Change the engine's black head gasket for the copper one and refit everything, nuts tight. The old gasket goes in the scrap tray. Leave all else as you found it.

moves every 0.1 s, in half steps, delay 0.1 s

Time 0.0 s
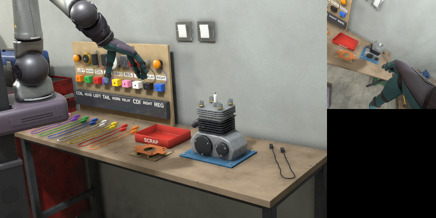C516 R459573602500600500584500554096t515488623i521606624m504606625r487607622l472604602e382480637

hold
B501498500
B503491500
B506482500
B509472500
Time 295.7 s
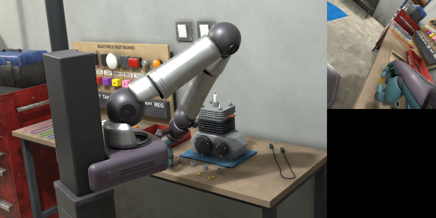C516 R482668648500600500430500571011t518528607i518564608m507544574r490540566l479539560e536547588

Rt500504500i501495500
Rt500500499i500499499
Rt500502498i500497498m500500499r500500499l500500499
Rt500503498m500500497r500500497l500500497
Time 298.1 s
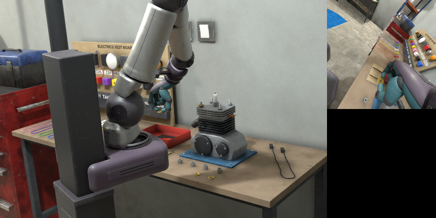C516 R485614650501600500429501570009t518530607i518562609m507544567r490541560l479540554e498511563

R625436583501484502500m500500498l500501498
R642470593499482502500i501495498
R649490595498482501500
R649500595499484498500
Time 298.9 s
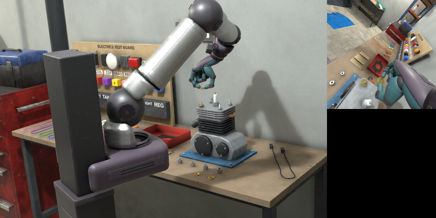C516 R527605678499600500417500556008t518530607i518562608m507544565r490542558l478541552e523529583

R529554517501494498500
R507534502
Rt500501499i501496498
Rm500500501r500500501l500499501
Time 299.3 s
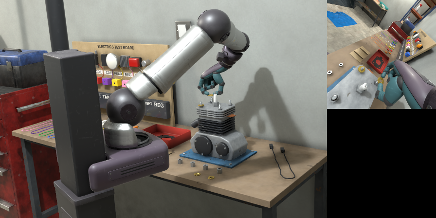C516 R533613681500600500415500553008t518530607i518562608m507544565r490542558l478541552e529537590

Rm500500502l501499502
Rr500499502
R499500498m500500502
R499504498
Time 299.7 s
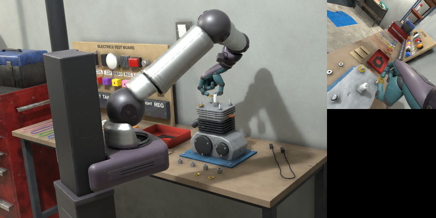C516 R533613681500600500415500553009t518530607i518562608m507544567r490542559l479540554e529538590

R499512498
R499516498
R499518498
R499518498
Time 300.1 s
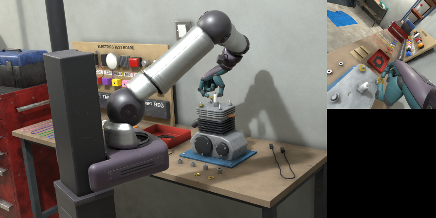C516 R533615681500600500415500553009t518530607i518562608m507544568r490541560l479540554e529538590

R499520498t500501499i500497498
Rt500500499i500499500
Rt500499500i500501500
Rt500497500i500504500
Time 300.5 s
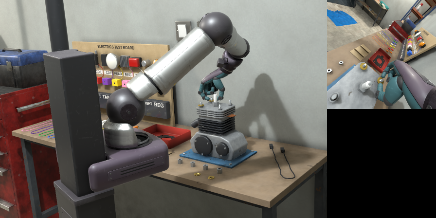C516 R533618681500600500415500553009t518530607i518562608m507544568r490541560l479540554e530539590

Rt499494500i499507500
Rt499493500i499508500m500500503r500500502l500500502
Rt499496500m500499505
Rm500500505
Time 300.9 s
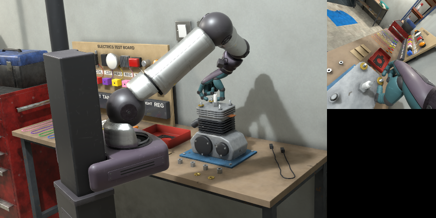C516 R533618681500600500415500553019t517523607i517570608m507544569r490541561l479540555e530540591

Rr500500502l500500502
Rm500500502
Rr499500502
Rr499500502l500500502
Rr500500502
Rl500499501
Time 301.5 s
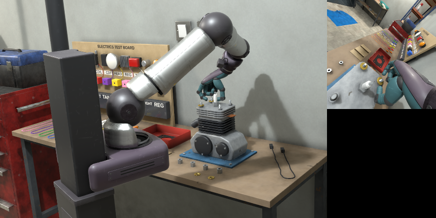C516 R533618681500600500415500553020t517522607i517571608m507543574r490541565l478540559e530540591

Rr500499501
R499490496
R499470496l501500501
R498444494500510500500
R495418489500530500500
R485416460500542500500
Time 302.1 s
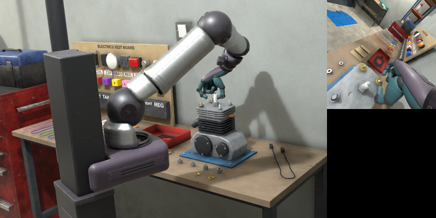C516 R533615681500600500416500554020t517522607i517571608m507543574r490540566l479539560e529538590

R472434416500544500500
R459462376500540500500
R450484352500536500500
R446494345501532502500
